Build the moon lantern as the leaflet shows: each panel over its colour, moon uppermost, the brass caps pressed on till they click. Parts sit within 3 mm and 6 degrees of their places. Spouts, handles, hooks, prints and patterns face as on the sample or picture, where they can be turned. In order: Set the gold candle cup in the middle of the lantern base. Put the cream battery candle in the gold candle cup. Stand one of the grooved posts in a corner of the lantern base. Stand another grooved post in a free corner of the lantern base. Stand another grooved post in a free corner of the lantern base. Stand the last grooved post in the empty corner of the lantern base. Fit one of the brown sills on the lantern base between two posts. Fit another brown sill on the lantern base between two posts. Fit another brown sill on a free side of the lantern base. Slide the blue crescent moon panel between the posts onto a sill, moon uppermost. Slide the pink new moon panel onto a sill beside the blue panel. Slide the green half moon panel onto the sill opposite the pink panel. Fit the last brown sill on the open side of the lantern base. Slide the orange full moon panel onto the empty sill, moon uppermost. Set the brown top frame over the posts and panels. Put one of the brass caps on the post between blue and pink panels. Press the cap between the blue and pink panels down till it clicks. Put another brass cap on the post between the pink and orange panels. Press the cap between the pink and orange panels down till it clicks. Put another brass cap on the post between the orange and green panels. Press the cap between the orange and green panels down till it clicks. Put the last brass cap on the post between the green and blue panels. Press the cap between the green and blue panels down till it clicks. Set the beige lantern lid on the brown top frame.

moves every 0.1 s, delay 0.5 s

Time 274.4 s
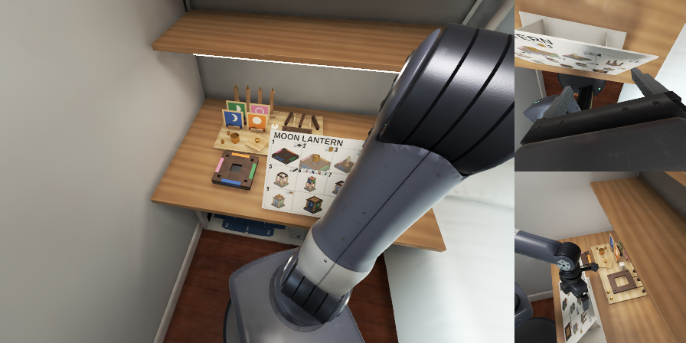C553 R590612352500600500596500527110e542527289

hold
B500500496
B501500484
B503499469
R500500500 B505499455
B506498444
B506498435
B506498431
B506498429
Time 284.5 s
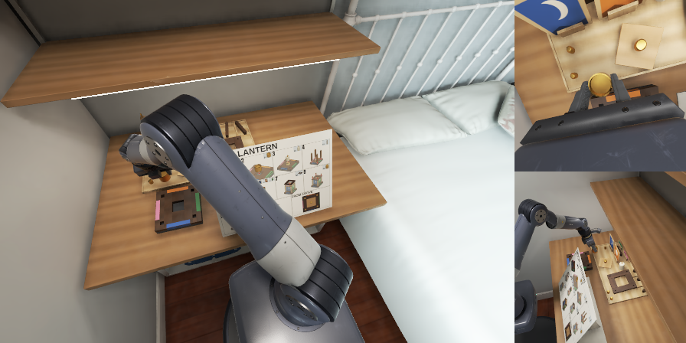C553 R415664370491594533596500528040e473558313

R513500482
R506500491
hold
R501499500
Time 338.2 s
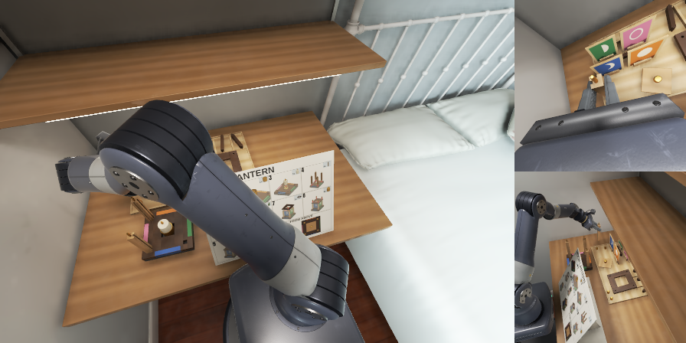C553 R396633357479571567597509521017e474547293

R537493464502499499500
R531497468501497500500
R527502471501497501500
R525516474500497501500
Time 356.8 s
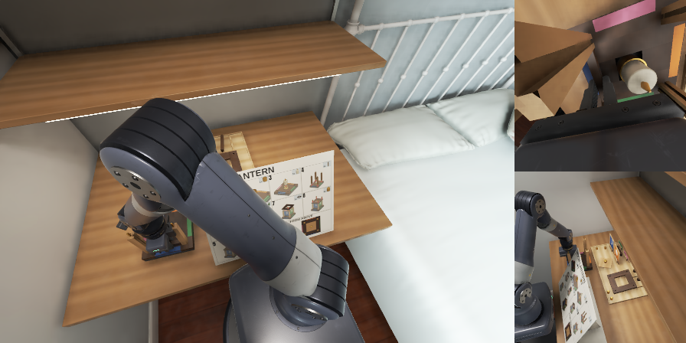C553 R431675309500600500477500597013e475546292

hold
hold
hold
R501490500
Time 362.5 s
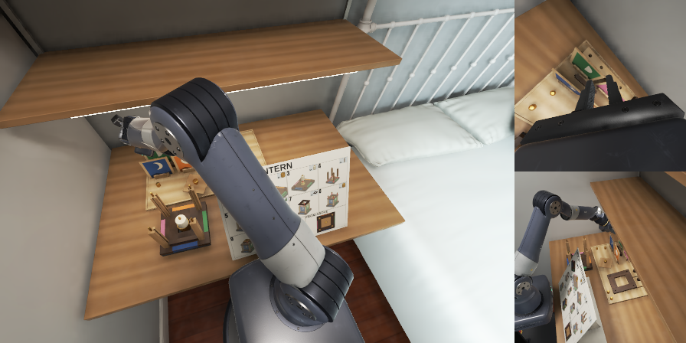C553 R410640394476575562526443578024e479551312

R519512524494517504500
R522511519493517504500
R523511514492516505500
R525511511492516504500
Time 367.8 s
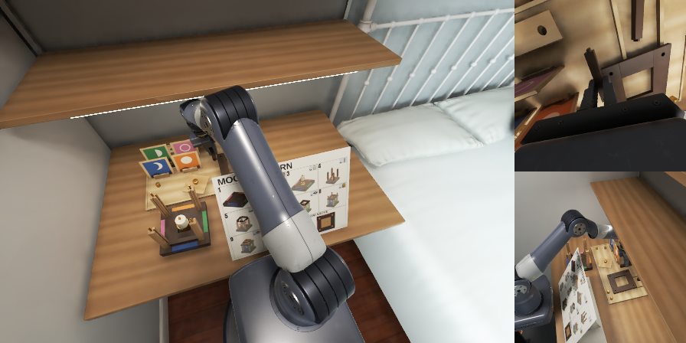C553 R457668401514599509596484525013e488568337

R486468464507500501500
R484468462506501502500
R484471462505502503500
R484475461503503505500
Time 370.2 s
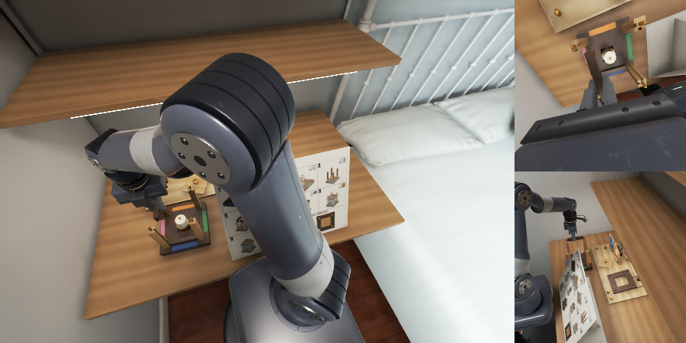C553 R431635322500600500597500524013e496532289

R501513500
R501509500
hold
hold
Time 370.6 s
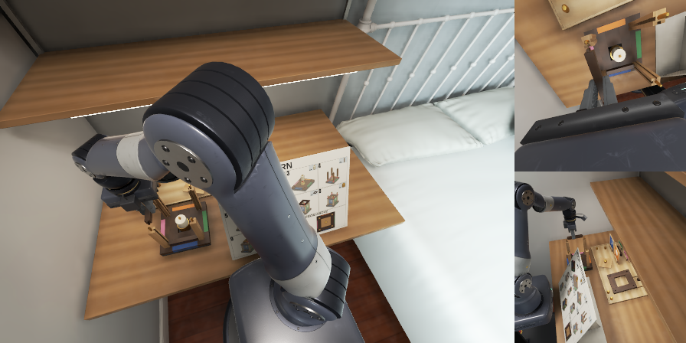C553 R426637320500600500597500524013e491535289

R501502500
R501505500
R501504500
R501503500
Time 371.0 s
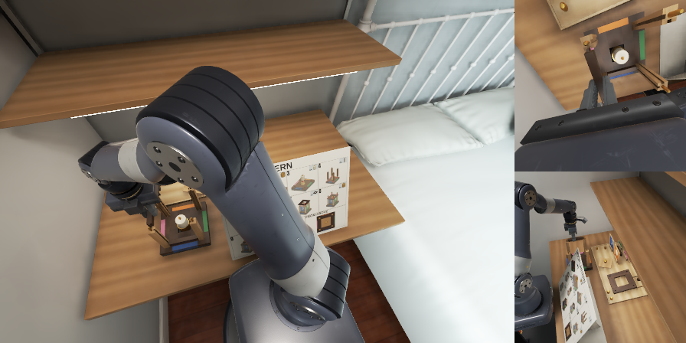C553 R426642320500600500597500524013e489536290

hold
hold
R501500500
R501497500
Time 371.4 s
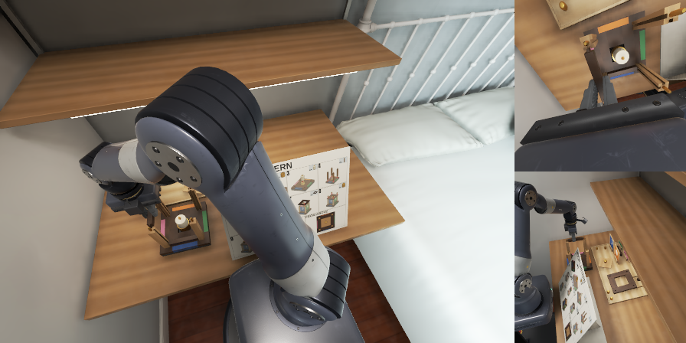C553 R425643320500600500597500524013e488536291

R501496500
hold
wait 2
R501503500
R501506500
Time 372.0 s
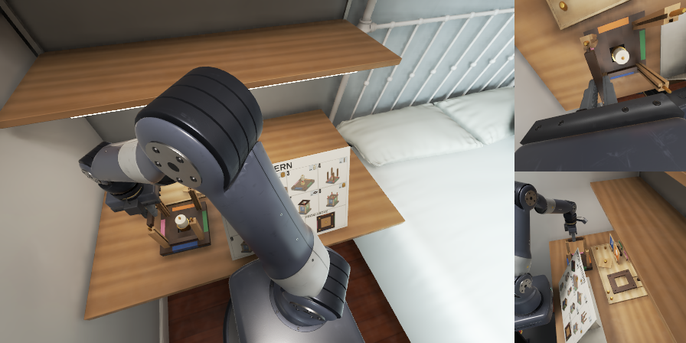C553 R426642320500600500597500524013e489536290

hold
hold
R501495500
R501488500
R502484499
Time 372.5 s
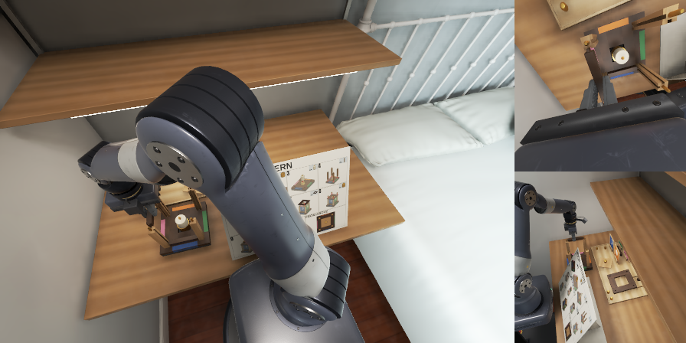C553 R425642320500600500597500524013e489536290

R502485500
R503489501
R505493501
R510497502
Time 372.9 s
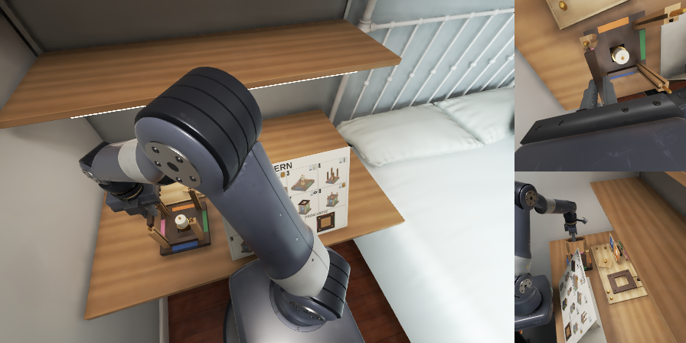C553 R425642320500600500597500524013e489536290

R515498504
R517498504
R516499503
R511499502
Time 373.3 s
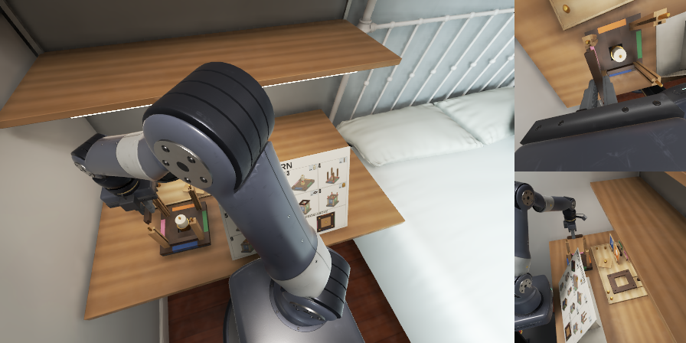C553 R426636320500600500597500524013e492534289

hold
hold
hold
R495500498
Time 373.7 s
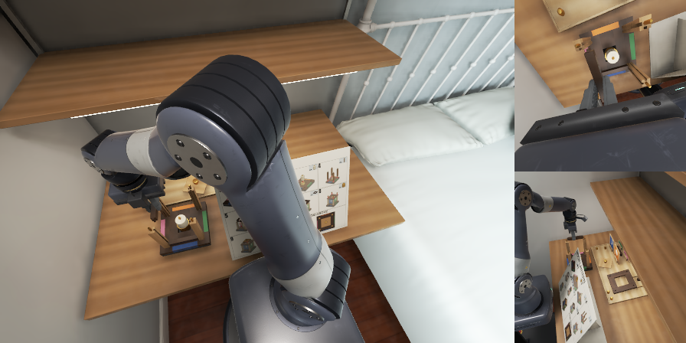C553 R431635322499600500597500524013e495533289

R488501497501501500500
R485501496
R486501496501500501500
R489502497
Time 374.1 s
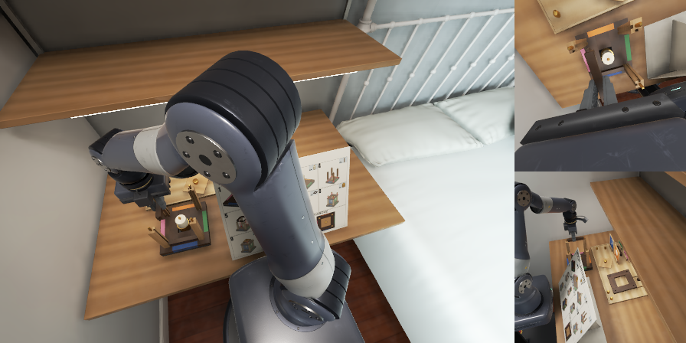C553 R434635322500600500597500524013e497532288

R494503498
R497506499
R499509500
R501511500
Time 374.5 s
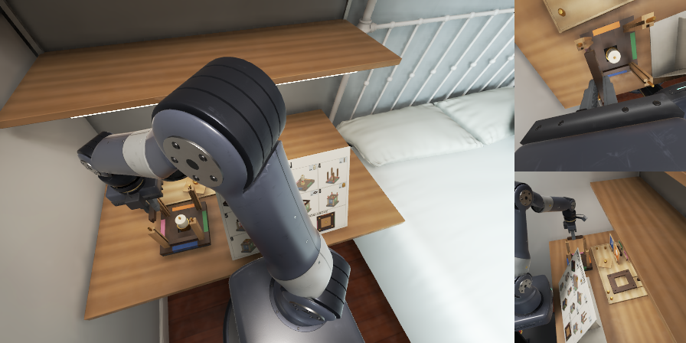C553 R428636321500600501597500523013e494533289

R501511500
R501506500
hold
hold
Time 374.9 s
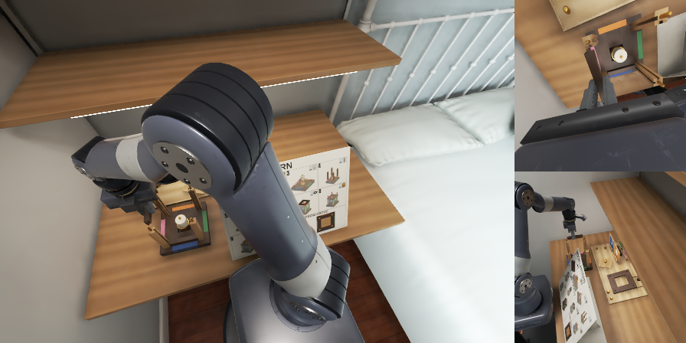C553 R425638320499600502597500524013e491535289

R502503500
R502506500
R501504500
hold
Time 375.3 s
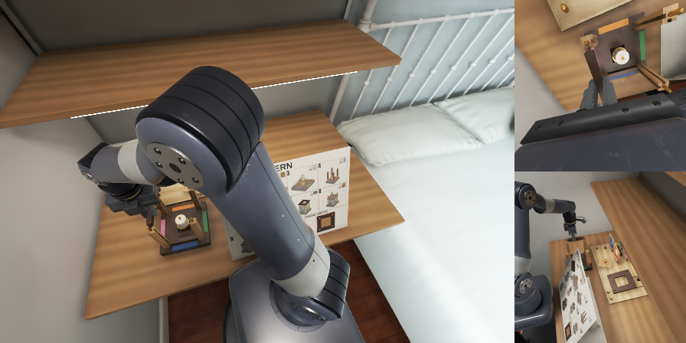C553 R425642320499600502597500524013e489536290

hold
hold
R501499500
R501497500
R501496500
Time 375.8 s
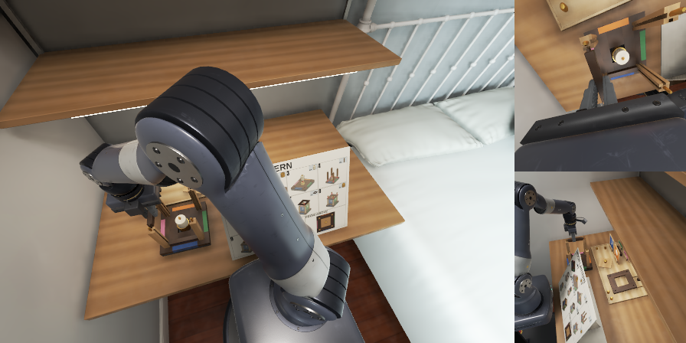C553 R425643320499600501597501524013e488536290

hold
hold
hold
R501503500
R501506500
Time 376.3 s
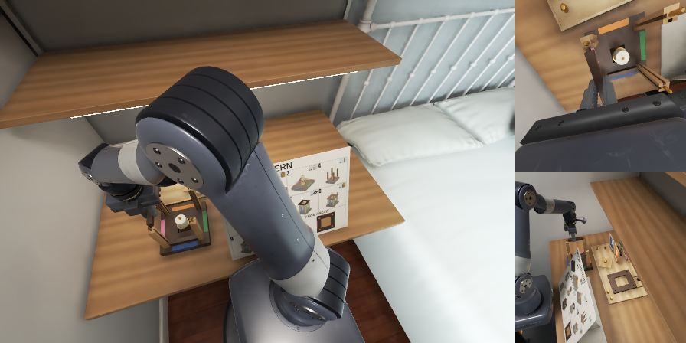C553 R425642320499600502597500524013e489536290

hold
hold
hold
R501507500
R501515500
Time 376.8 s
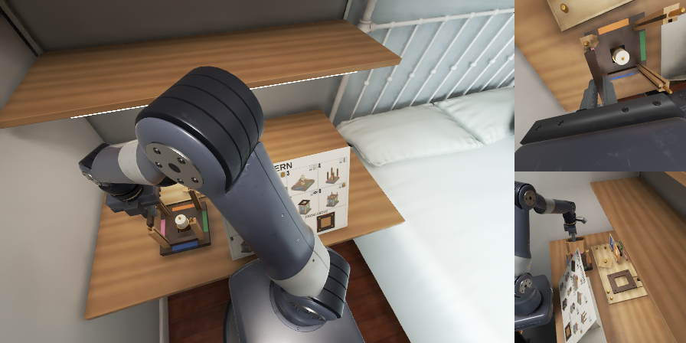C553 R425643320499600502597500524013e489536290

R501523500
R501529500
R502532499
R502532499500500500500
R501531500
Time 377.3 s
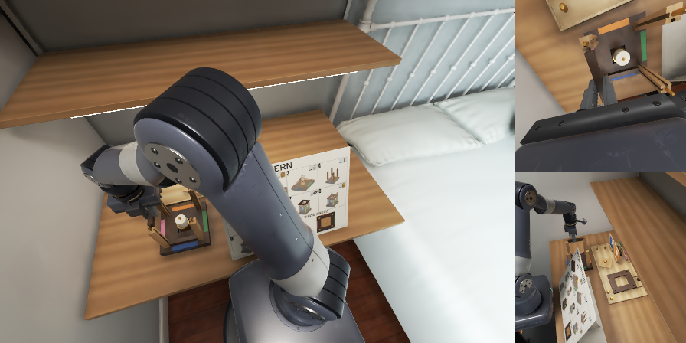C553 R425645320499600502597500524013e488537291

R501531500
R501526500
R501520500
R501515500
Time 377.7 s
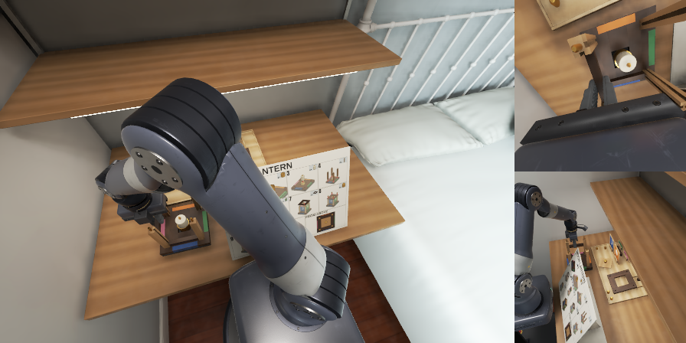C553 R426657320499600502597500524013e482541293

R501511500
R501505500
hold
hold
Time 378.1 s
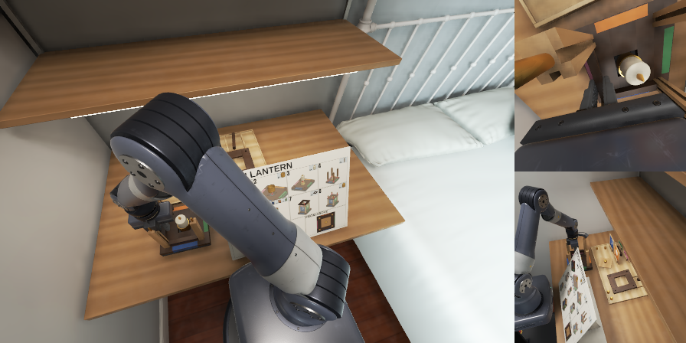C553 R426669320500600502597500524013e475547296

R501502500500500500511
hold
hold
hold
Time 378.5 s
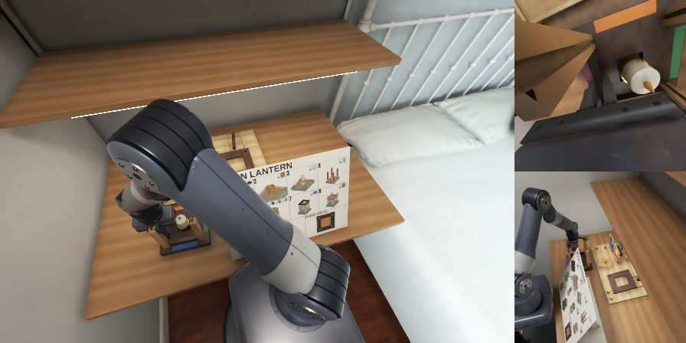C553 R426675321499600502597500524013e472550298

hold
hold
R501490499
R501479499
R501467500
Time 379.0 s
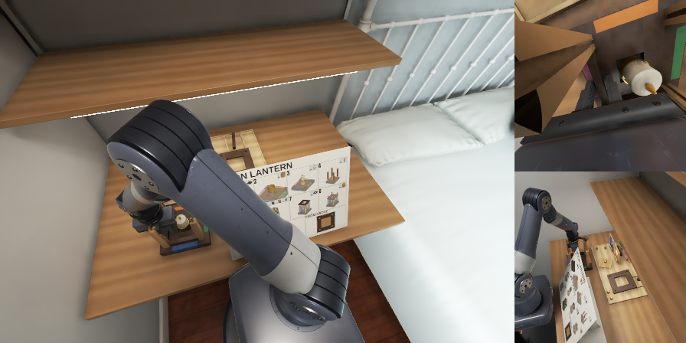C553 R426676320499600502597500524024e472550298

R501459500
R500453500
R500451500
R501455500
R500463500500500500506
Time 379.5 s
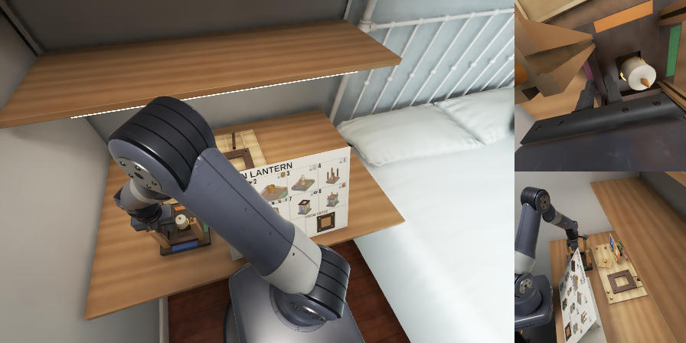C553 R426673320499600502597500524024e474547296

R496471502501499500500
R489481506503497500500
R479493511504496501500
R471504516503496501500
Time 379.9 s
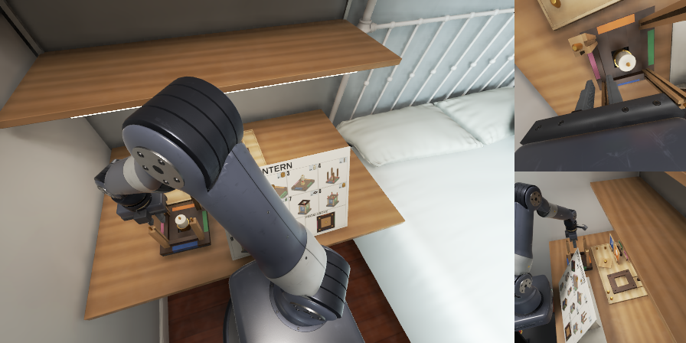C553 R426652320499600502597500524024e485539292

R469513525503496501500
R473518533503497501500
R486518538502499500500
R501515538501500499500
